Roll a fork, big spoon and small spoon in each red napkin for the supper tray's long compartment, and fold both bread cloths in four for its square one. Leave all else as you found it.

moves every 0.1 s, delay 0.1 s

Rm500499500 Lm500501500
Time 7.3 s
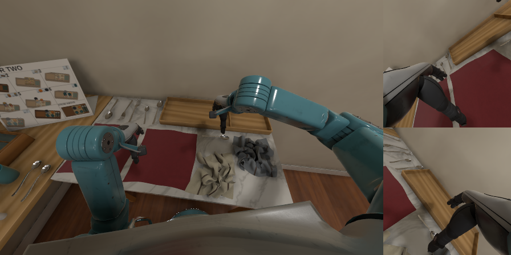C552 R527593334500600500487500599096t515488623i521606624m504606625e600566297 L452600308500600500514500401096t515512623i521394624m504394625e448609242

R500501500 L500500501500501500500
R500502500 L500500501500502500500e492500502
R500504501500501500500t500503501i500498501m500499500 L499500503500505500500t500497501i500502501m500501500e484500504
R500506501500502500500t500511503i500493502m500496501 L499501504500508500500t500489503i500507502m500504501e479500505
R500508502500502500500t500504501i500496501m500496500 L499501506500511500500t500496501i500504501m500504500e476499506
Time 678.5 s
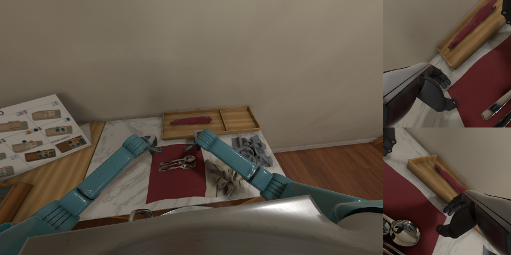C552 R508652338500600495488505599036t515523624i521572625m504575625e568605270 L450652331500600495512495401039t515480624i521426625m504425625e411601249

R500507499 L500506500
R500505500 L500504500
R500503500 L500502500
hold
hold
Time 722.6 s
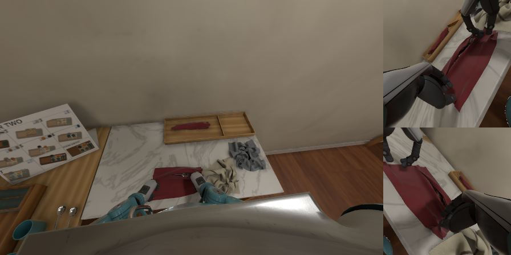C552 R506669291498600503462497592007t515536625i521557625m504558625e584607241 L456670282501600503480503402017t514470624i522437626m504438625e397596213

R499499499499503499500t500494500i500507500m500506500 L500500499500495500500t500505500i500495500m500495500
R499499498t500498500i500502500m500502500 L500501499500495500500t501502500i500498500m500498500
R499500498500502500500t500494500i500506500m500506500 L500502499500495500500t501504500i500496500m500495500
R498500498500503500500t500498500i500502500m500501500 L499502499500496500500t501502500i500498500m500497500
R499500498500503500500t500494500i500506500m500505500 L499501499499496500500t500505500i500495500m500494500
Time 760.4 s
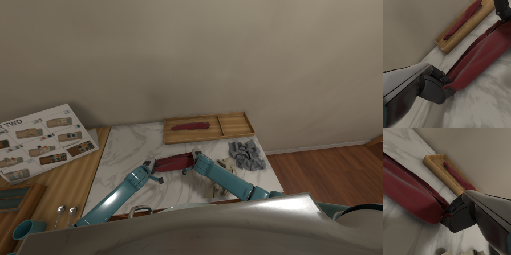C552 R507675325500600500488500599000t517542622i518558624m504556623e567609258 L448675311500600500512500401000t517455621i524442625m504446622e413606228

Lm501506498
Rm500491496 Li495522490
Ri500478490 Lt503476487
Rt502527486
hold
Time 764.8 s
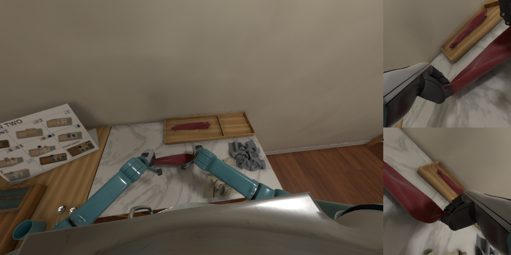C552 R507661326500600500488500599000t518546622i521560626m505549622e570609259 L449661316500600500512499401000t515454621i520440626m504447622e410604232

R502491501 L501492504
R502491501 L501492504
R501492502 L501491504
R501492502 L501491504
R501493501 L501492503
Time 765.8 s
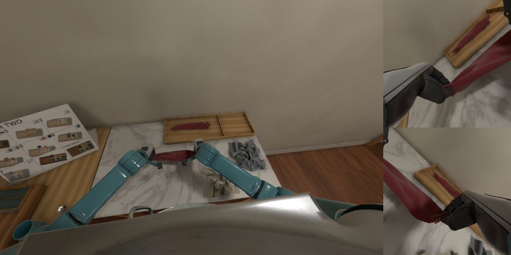C552 R508653327500600500488500599000t518546622i521560626m505549622e571608260 L450654319501600499512499401000t515454621i520440626m504447622e410604235

hold
hold
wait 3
R500499500
Re501504501 Le497502502
Re501507502 L500499500e496506503
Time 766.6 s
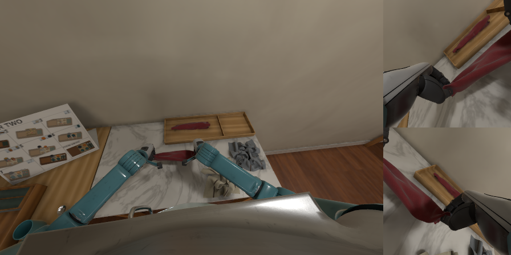C552 R508653327500600500488500599000t518546622i521560626m505549622e571608260 L450653319500600500512499401000t515454621i520440626m504447622e410604235

Re501510503 Le496509502
R500499501e500512503 Le497511502
Re500514503 Le497513503
Re500516504 Le497515503
Re500517504 L499499501e497516504
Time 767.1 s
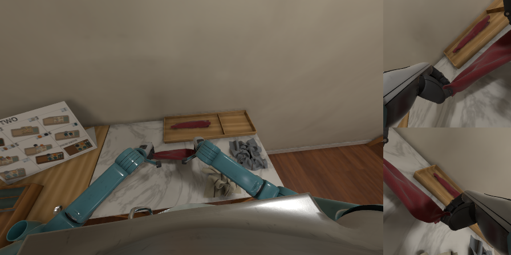C552 R508648326500600500488500599000t518546622i521560626m505549622e571608261 L450648319501600500512500401000t515454621i520440626m504447622e408603236

R500499500e499519505 Le497517505
Re498520506 L500499500e497518506
Re498520507 Le497519506
Re498520507 Le498519507
Re497520507 Le498519508
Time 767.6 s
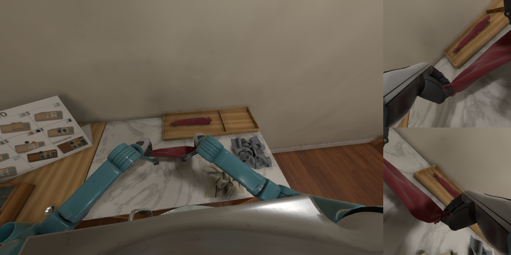C552 R508637325500600500488500599000t518546622i521560626m505549622e571608262 L450637317501600500512500401000t515454621i520440626m504447622e407602237

Re496520508 Le498519508
Re496520508 Le499519509
Re495520509 Le499520509
Re495520510 Le500520510
Re494520510 Le500520511
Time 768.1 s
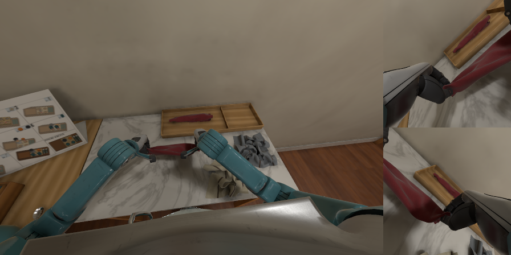C552 R508626322500600500488500599000t518546622i521560626m505549622e569607264 L450626315501600500512500401000t515454621i520440626m504447622e407601239

Re494520511 L500500500e500519512
R500500500e494518511 Le500518512
Re495515509 Le501515510
R500500500e495511507 L500501500e501511508
Re496508505 Le500508506
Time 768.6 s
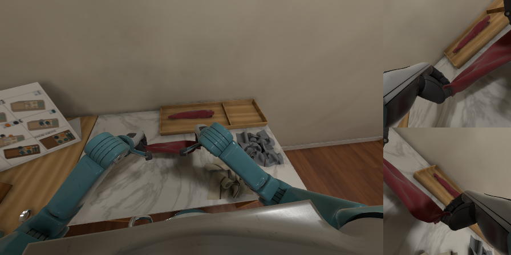C552 R509616320500600500488500599000t518546622i521560626m505549622e567606266 L451616312501600500512500401000t515454621i520440626m504447622e407601242

R500501500
R500501500
hold
L500501500
hold
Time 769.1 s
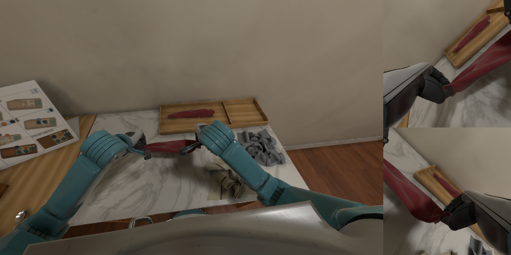C552 R509614319500600500488500599000t518546622i521560626m505549622e566606267 L451614311500600500512500401000t515454621i520440626m504447622e407600243

hold
hold
R502500501 L501500502
R504500504499500500500 L504500504
R507501507e507499509 L507501507499500500500
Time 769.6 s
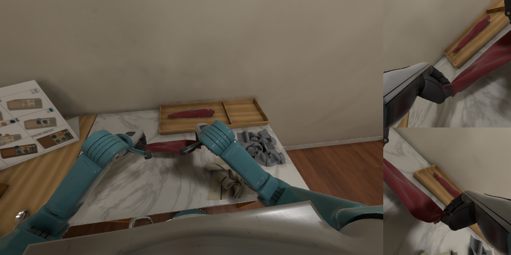C552 R509614319500600500488501599000t518546622i521560626m505549622e566606267 L451614312501600500512499401000t515454621i520440626m504447622e407600243

R510501510498500500500e510498511 L510501510498500500500
R513501512497500500500e510497509 L513501512497500500500
R514501514497500500500e513493509 L515501514497500500500
R515502514497499500500e513493509 L515501514497500500500
R516501515497500500500e511494508 L515501514497500500500
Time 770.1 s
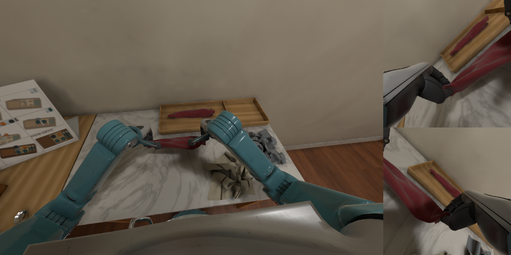C552 R516614326500600494488506599000t518546622i521560626m505549622e572603273 L458614318501600494512494401000t516454621i520440626m504447622e415601253

R515501514497500500500 L515502515497500499500
R515501514497500499500 L515501515497500499500
R515501515497500499500 L516501514497500500500
R516501515497500500500 L516501514497500500500
R515502514497500500500 L515501515497500499500e510492518
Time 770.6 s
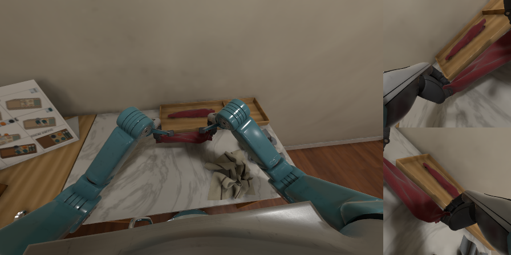C552 R523614332501599489488511599000t518546622i521560626m505549622e575601275 L466615325501599489512489401000t516454621i520440626m504447622e422599260

R515502514497500500500 L515501515497500499500e504488520
R514502515497500499500 L514502514497500500500e502486520
R513502515496500499500 L512502514497500500500e502486519
R509503514496500500500 L509503514496500499500e502487517
R505503514495500500500 L505504514495500499500i500524489e503488514
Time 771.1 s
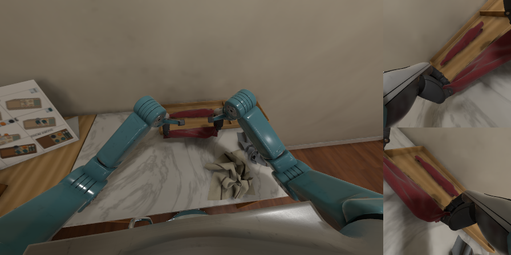C552 R531616340502598482488518598000t518546622i521560626m505549622e578598279 L473615333502598483512483402000t516454621i520440626m504447622e426593270

R502504513494500499500 L502505514495500499500e503489513
R500505513494500499500 L500505514495500499500e502489512
R498506514494500499500 L498505514494500499500e502488512
R498506514494500499500 L498505514494500499500e502487512
R498505513495500500500 L498505513494500499500e502488512
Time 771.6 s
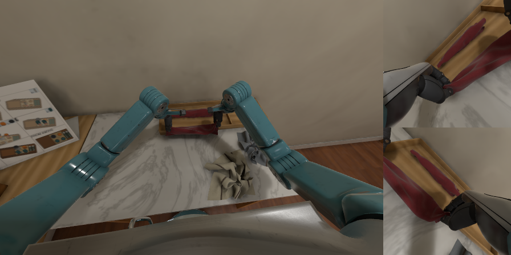C552 R531619348504595470488530595000t518546622i521560626m505549622e574594287 L473619340503596471512471405000t516454621i521440626m504447623e427585279

R499504512495500500500 L499504512495500499500e503489511
R499503511496500500500 L499503511496500499500e504490509
R499502510497500499500 L498502511497500499500
R499501510497500499500 L498501510497500500500
R499501510497500500500 L499501509497500500500
